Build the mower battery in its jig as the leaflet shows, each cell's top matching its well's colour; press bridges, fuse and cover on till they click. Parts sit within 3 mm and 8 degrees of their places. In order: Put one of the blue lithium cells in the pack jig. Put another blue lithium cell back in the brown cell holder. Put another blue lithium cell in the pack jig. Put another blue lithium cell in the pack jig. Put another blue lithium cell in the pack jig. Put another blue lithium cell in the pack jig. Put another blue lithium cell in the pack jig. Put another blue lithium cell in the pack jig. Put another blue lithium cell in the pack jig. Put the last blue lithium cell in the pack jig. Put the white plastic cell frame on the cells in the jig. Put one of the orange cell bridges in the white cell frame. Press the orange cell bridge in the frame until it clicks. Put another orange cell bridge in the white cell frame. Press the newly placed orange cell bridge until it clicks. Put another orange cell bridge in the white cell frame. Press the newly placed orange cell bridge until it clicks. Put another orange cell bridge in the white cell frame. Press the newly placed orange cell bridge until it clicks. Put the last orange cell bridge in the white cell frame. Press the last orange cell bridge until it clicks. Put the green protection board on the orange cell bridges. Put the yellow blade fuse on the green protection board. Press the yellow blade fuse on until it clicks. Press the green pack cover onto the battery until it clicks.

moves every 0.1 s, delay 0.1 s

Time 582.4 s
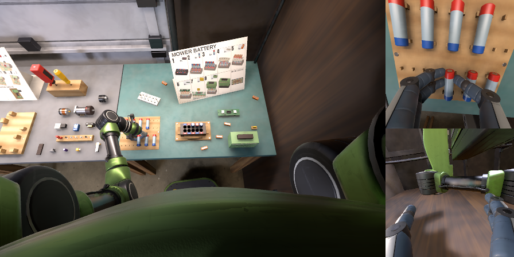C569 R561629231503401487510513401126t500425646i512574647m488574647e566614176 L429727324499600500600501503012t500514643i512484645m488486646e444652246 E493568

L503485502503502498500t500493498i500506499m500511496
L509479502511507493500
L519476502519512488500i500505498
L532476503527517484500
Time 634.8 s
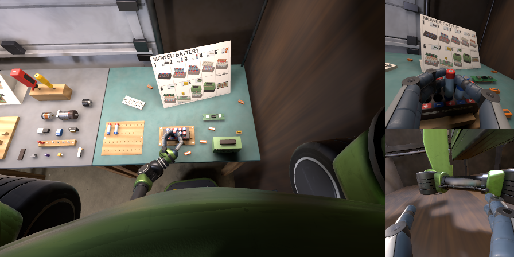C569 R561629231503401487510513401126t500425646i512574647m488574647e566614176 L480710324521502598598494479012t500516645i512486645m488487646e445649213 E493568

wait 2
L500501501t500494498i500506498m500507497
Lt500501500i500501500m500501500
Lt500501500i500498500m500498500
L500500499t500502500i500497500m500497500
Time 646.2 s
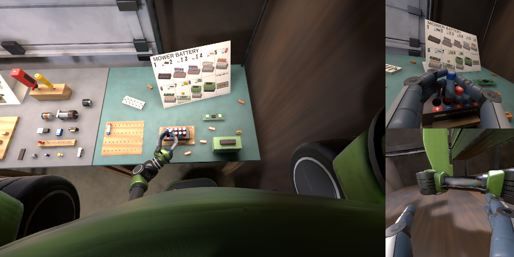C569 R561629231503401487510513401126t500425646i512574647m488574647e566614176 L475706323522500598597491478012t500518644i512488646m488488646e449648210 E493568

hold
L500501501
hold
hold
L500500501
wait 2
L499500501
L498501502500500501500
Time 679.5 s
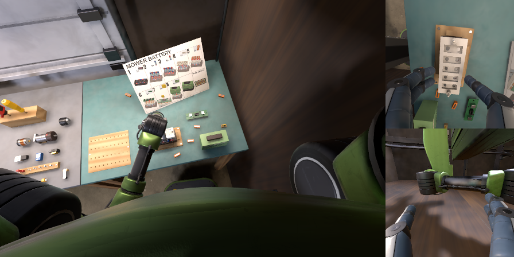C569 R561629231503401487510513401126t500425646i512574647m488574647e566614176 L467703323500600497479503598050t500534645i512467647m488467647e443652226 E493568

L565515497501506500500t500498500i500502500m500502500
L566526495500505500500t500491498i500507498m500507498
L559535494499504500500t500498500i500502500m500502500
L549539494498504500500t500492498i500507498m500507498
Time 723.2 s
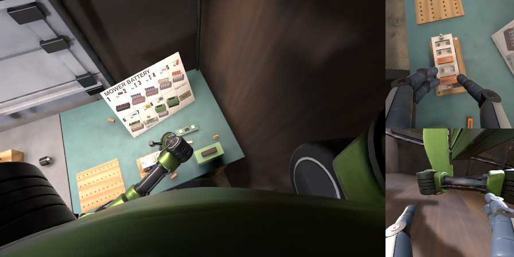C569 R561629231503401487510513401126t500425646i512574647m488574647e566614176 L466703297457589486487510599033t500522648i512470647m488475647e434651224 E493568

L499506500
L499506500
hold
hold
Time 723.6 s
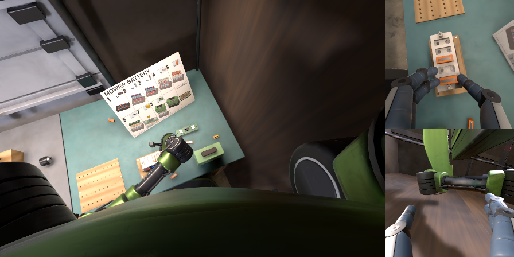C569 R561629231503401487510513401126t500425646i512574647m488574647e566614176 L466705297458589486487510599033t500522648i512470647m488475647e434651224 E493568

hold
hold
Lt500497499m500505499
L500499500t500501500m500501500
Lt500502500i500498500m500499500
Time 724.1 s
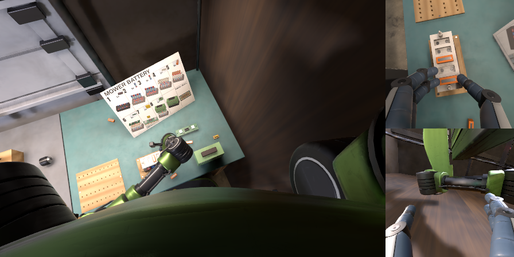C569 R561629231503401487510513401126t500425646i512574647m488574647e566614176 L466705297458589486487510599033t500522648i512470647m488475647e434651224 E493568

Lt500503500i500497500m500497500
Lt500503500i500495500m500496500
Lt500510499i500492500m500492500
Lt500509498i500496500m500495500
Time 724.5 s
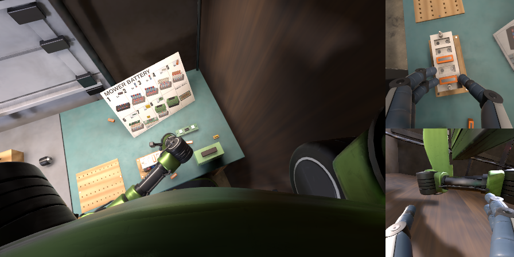C569 R561629231503401487510513401126t500425646i512574647m488574647e566614176 L466705296458589486487510599040t500526648i512467647m488471647e434651223 E493568

Lt500505498i500500499m500499500
Li500504500
Li500506500
Lt500499500
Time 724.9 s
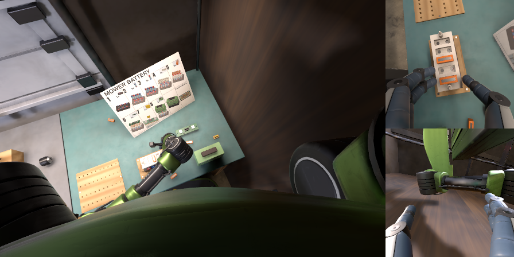C569 R561629231503401487510513401126t500425646i512574647m488574647e566614176 L466705296458589486487510599048t500533646i512466646m488469647e434651223 E493568

hold
L500499501501500497500
L499496500502500492500
L498494500504500487500
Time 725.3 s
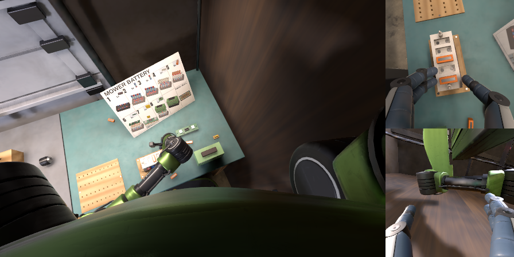C569 R561629231503401487510513401126t500425646i512574647m488574647e566614176 L466705296459590486487509599045t500532646i512469647m488469647e434651223 E493568

L498492500506500483500
L498493496506500482500
L500494491506500483500
L501497486505500485500
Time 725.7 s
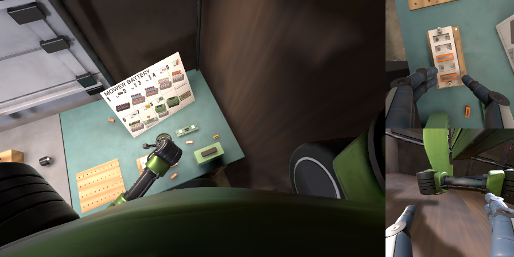C569 R561629231503401487510513401126t500425646i512574647m488574647e566614176 L466703296477597492489506599045t500532646i512469647m488469647e430648216 E493568

L502499483505500486500
L502500483505500487500
L502500483504500487500
L501500487503500490500
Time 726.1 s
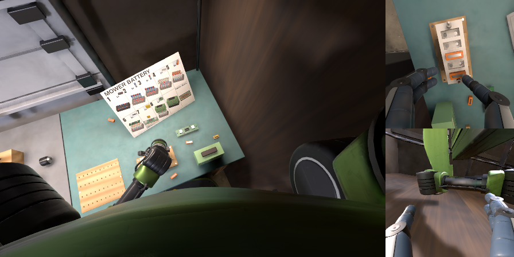C569 R561629231503401487510513401126t500425646i512574647m488574647e566614176 L467702291493600498489501599045t500532646i512469647m488469647e424644205 E493568

L500500492
L500503497
L500506500
L500509501
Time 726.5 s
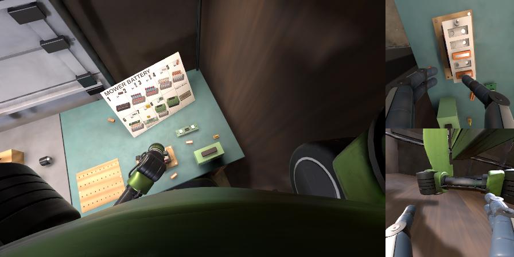C569 R561629232503401487510513401126t500425646i512574647m488574647e566614176 L468703288500600500489500599045t500532646i512469647m488469647e421640200 E493568

L500510501
L500509501
L500510500
L500512499
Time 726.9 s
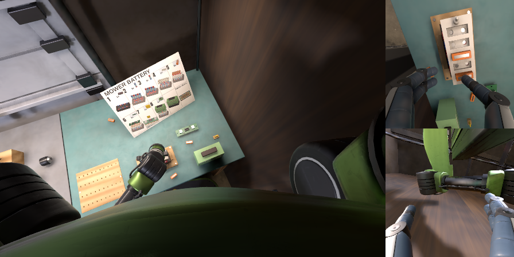C569 R561629232503401487510513401126t500425646i512574647m488574647e566614176 L468705288500600501489499599044t500531645i512469647m488469647e421640200 E493568

L500512499
L500512499t500502501
Lt500503502
hold
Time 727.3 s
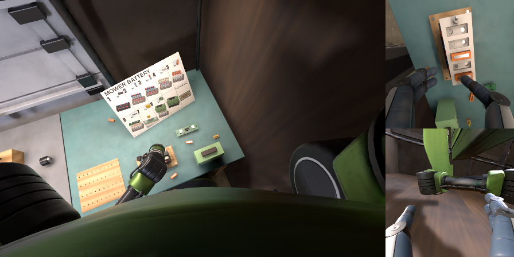C569 R561629232503401487510513401126t500425646i512574647m488574647e566614176 L468705289500600503489497599043t500529644i512469647m488469647e420640201 E493568

Lt500504503
Lt500505503
hold
L499512498t500506503
hold
L499510498t500509502i500498500m500498500
L499502498t500510502
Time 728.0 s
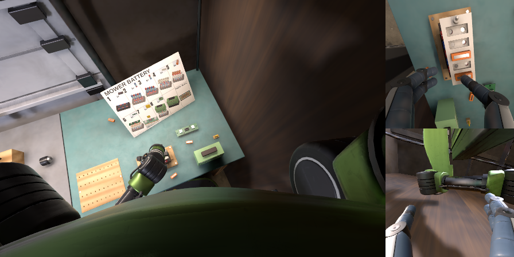C569 R561629232503401487510513401126t500425646i512574647m488574647e566614177 L468705289500600504489496599043t500529645i512469647m488469647e420640201 E493568

L499493498496499499500t500510502
L499488499496494497500t500509502
L500485500496487494500t500505501
L500487499496477490500t500497499
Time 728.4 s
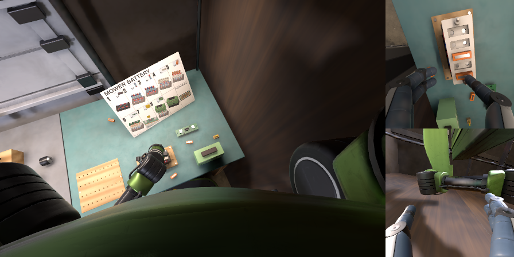C569 R561629232503401487510513401126t500425646i512574647m488574647e566614176 L468703288501600501487499599054t500539647i512468647m488468647e420640199 E493568

L501491499497468487500t500494499
L501494498497462486500
L501496498497459485500t500497499
L501498498497459485500
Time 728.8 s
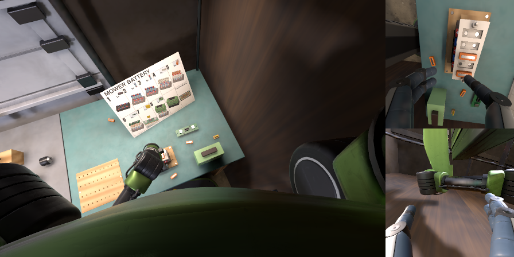C569 R561629231503401487510513401126t500425646i512574647m488574647e566614176 L468699287514599500457506590050t500535646i512468647m488467647e423640198 E493568

L502500497497459485500
L502502496497459485500
L503504494496458485500
L503506493496458485500
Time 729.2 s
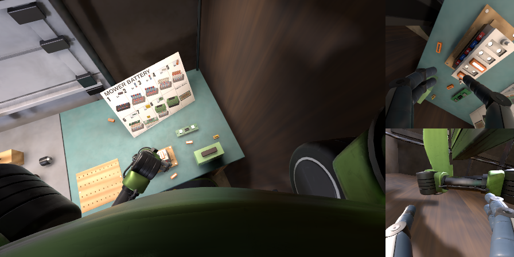C569 R561629231503401487510513401126t500425646i512574647m488574647e566614176 L469699286530595508422520559049t500534645i512468647m488467647e424640196 E493568

L503507493496458486500
L503507493496458486500
L503507494496458486500
L503507494496458487500
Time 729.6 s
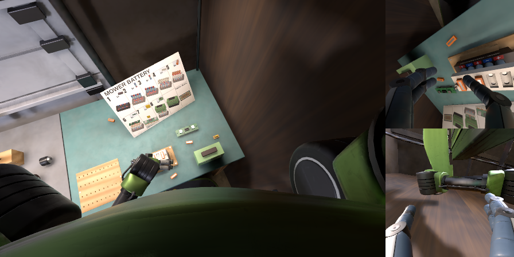C569 R561629232503401487510513401126t500425646i512574647m488574647e566614176 L470701284539589522408537514049t500534645i512468647m488467647e423638194 E493568

L503507495496458487500
L503507495495457487500
L503507495494457487500
L504507495494458487500
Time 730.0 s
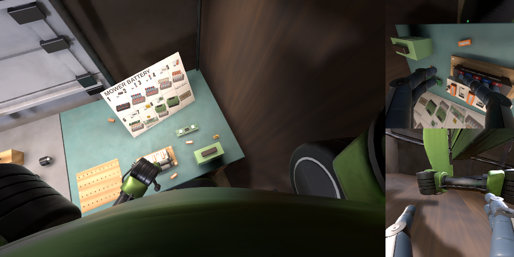C569 R561629232503401487510513401126t500425646i512574647m488574647e566614176 L471703282538584538420550468049t500534645i512468647m488467647e421637193 E493568

L504507495493458488500
L505507495493458488500
L505507496493458488500
L505508496493458488500
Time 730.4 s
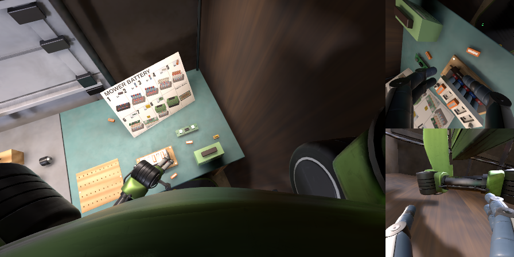C569 R561629232503401487510513401126t500425646i512574647m488574647e566614176 L473706280527583550459556429049t500534645i512468647m488467647e418637194 E493568

L505508496492457488500
L505507496492457489500
L504507496491457489500
L505506497491458489500
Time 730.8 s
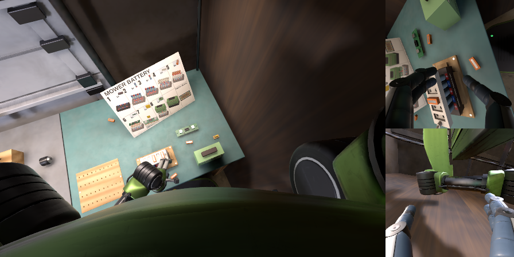C569 R561629232503401487510513401126t500425646i512574647m488574647e566614176 L474708279514584553501553415049t500534645i512468647m488467647e417637196 E493568

L505506497491458490500
L506506498491458490500
L506506498490458490500
L506506498490458490500
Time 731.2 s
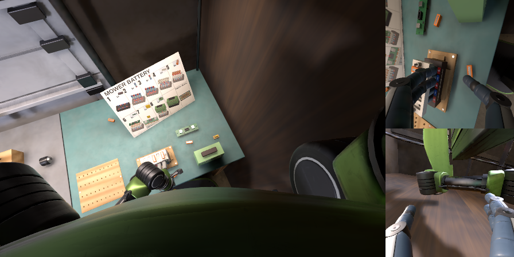C569 R561629232503401487510513401126t500425646i512574647m488574647e566614176 L475710278499588547548542423049t500534645i512468647m488467647e417638197 E493568

L506506498490458490500
L506506498490458490500
L505507499489458490500
L504507499489458490500
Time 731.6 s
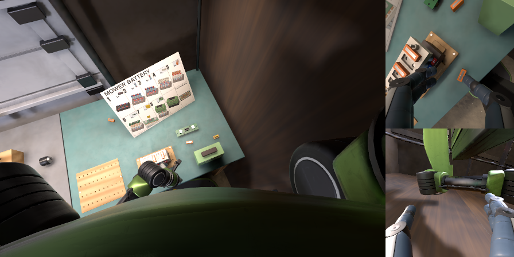C569 R561629231503401487510513401126t500425646i512574647m488574647e566614176 L477712276489594533584526452049t500534645i512468647m488467647e418639199 E493568

L503508499489458490500
L502508499489458490500
L501508500490460490500
L501506500493472492500
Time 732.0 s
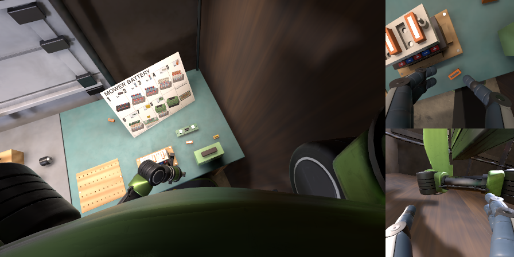C569 R561629231503401487510513401126t500425646i512574647m488574647e566614176 L478715275488598514599512497049t500534645i512468647m488467647e421640198 E493568

hold
L500501500499495499500
hold
hold
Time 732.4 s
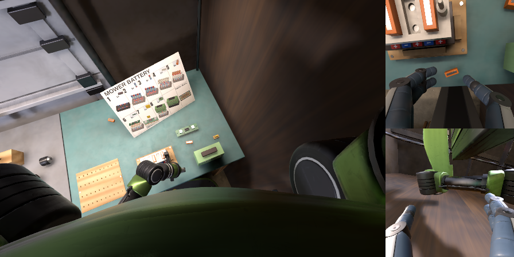C569 R561629232503401487510513401126t500425646i512574647m488574647e566614176 L478717275493600506598506521049t500534645i512468647m488467647e423639197 E493568

hold
hold
L500503501497490497500
L500506501495481494500
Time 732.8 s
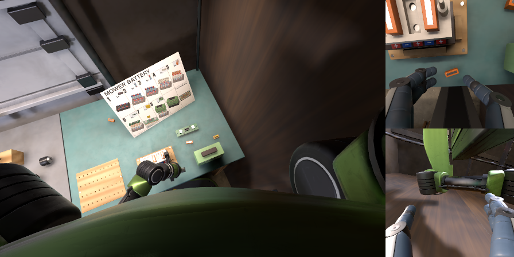C569 R561629231503401487510513401126t500425646i512574647m488574647e566614176 L478717275492600505597506521049t500534645i512468647m488467647e422639197 E493568

L500512501495480494500
L500516501497487496500
L501513501
L500507501499498500500
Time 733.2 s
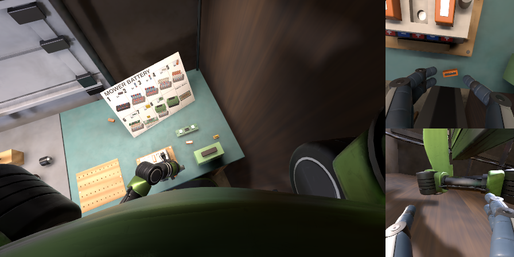C569 R561629232503401487510513401126t500425646i512574647m488574647e566614176 L479721275498600499592502540049t500534645i512468647m488467647e425640196 E493568

hold
hold
L500501501500500500500
hold
hold
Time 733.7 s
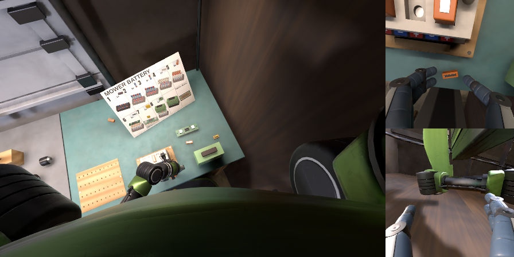C569 R561629231503401487510513401126t500425646i512574647m488574647e566614176 L479722275498600499591503541049t500534645i512468647m488467647e425640196 E493568

L500500500
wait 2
L501507500
L502514499
L502517499
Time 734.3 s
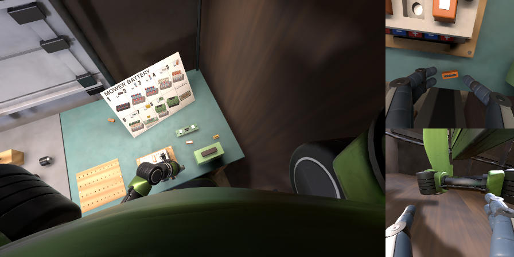C569 R561629232503401487510513401126t500425646i512574647m488574647e566614176 L479724275498600499591503541049t500534645i512468647m488467647e425640197 E493568

L501515500
L500510500
hold
hold
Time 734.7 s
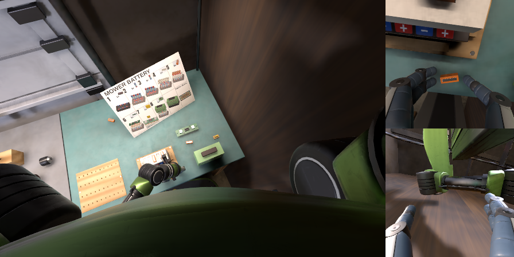C569 R561629231503401487510513401126t500425646i512574647m488574647e566614176 L479728274498600499591503541049t500534645i512468647m488467647e425641198 E493568

hold
L500500501t500493500m500506500
Lt500495501
Lt500494501m500508499
Lt500494500m500508498
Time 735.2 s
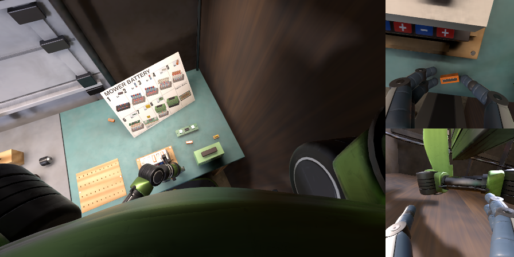C569 R561629231503401487510513401126t500425646i512574647m488574647e566614176 L479728274498600499591503541042t500529646i512468647m488472647e425641198 E493568

Lt500493500m500508498
Lt500492500m500507499
Lt500493499m500507499
Lt500492499
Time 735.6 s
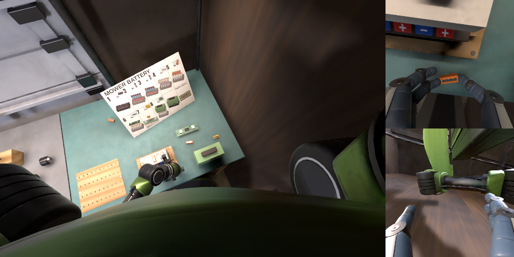C569 R561629231503401487510513401126t500425646i512574647m488574647e566614176 L479728274498600499591502541035t500524647i512468647m488476646e425641198 E493568

Lm500508498
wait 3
Lt500500499m500502499
Lt500500499m500501500
Lt500499500m500499500
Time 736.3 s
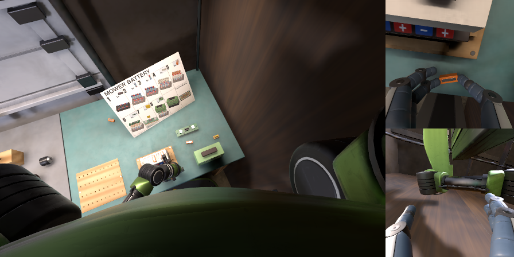C569 R561629231503401487510513401126t500425646i512574647m488574647e566614176 L479728274498600499591503541035t500524647i512468647m488475646e425641198 E493568

Lt500499500m500499500
Lm500498500
hold
hold
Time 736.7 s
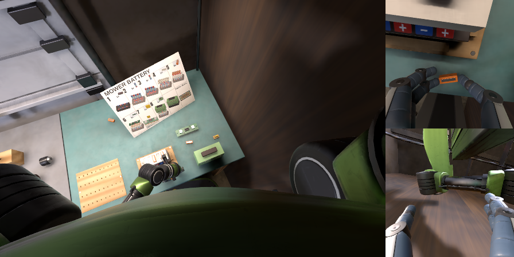C569 R561629231503401487510513401126t500425646i512574647m488574647e566614176 L479728274498600499591503541036t500524647i512468647m488473646e425641198 E493568

Lm500502500
Lm500502500
hold
Lm500502500
Lm500503500
hold
Lm500503499
L500500501501500499500
L500501500503500497500
L500501500503500496500
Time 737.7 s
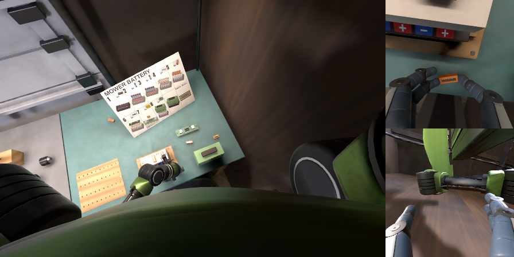C569 R561629231503401487510513401126t500425646i512574647m488574647e566614176 L479728274498600500591502541036t500524647i512468647m488475646e425641198 E493568

hold
L499500500
hold
hold
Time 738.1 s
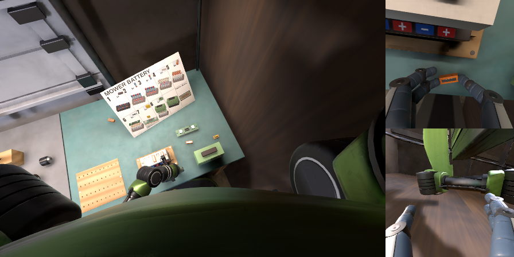C569 R561629232503401487510513401126t500425646i512574647m488574647e566614176 L479728274501600502591498541036t500524647i512468647m488475646e425640196 E493568

hold
Lt500493499m500503501
Lt500491498m500504501
hold
Lt500494499m500507499
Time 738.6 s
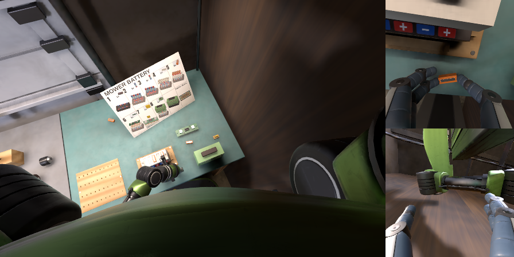C569 R561629232503401487510513401126t500425646i512574647m488574647e566614176 L479728274501600502591498541033t500521647i512468647m488473648e425640196 E493568

Lt500496499m500509498
hold
hold
hold
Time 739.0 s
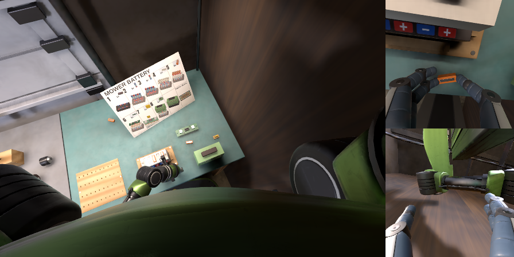C569 R561629232503401487510513401126t500425646i512574647m488574647e566614176 L479728274501600502591498541033t500520646i512468647m488474648e425640196 E493568

hold
L500493501501502500500
L500485501502505501500
L499481500505514504500
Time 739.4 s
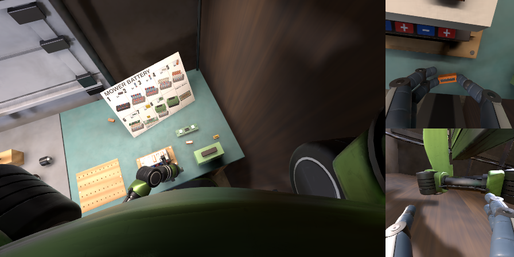C569 R561629231503401487510513401126t500425646i512574647m488574647e566614176 L479727274501600502592498539033t500521647i512468647m488474648e425639195 E493568

L498483499508524507500
L497484499511533510500
L496484500513538511500
L495483501514541511500
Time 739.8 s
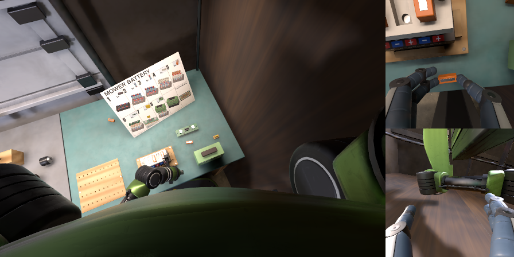C569 R561629232503401487510513401126t500425646i512574647m488574647e566614176 L478721274495599513599503512033t500521647i512468647m488474648e422638195 E493568

L493483501514542511500
L491483501514542511500
L490483501513541511500
L489484503513541511500
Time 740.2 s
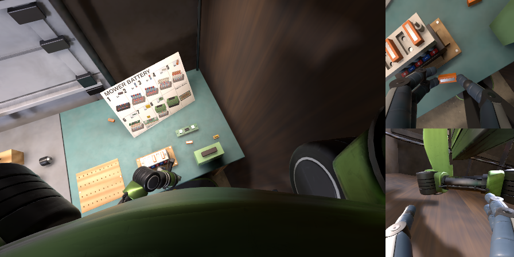C569 R561629231503401487510513401126t500425646i512574647m488574647e566614176 L475715275494594533592518466033t500521647i512468647m488474648e419636193 E493568

L488486503513541512500
L487487504513542512500
L487488504513542513500
L488489505512542513500
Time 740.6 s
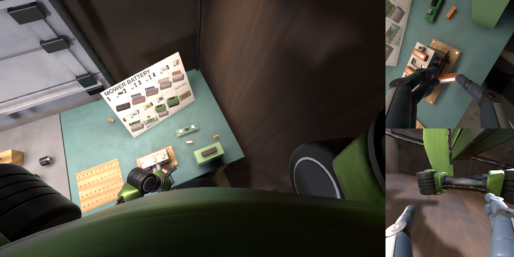C569 R561629232503401487510513401126t500425646i512574647m488574647e566614176 L471710276501587549563537431033t500521647i512468647m488474648e420633188 E493568

L488490506512542513500
L489491508511542513500
L489492508510542514500
L490491509510542514500
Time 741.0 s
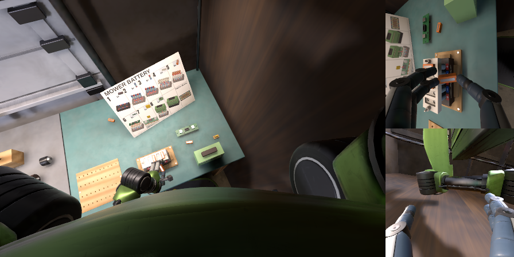C569 R561629232503401487510513401126t500425646i512574647m488574647e566614176 L468706278515581557517555418033t500521647i512468647m488474648e425632183 E493568

L490491509510542514500
L489491509509542514500
L489491509509542515500
L490491509508543515500
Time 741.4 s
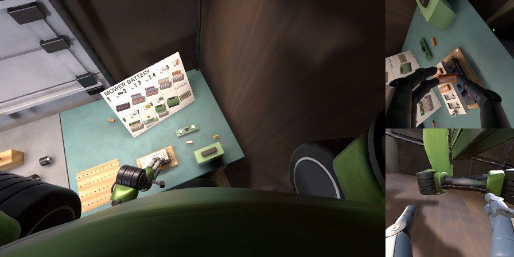C569 R561629232503401487510513401126t500425646i512574647m488574647e566614176 L464703281531578555468563429033t500521647i512468647m488474648e434632181 E493568

L490492508508543515500
L490493508507543515500
L490493508507542515500
L491493508506542515500
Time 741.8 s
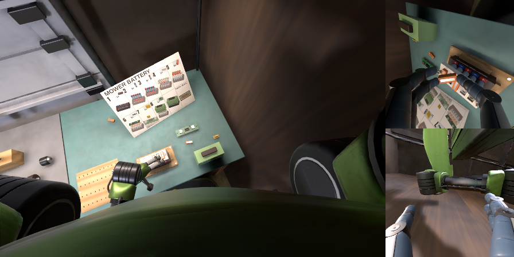C569 R561629232503401487510513401126t500425646i512574647m488574647e566614176 L461700283542580543429559461033t500521647i512468647m488474648e441633181 E493568

L491494509506542516500
L490495510506543516500
L489495510506543516500
L489495510505542516500
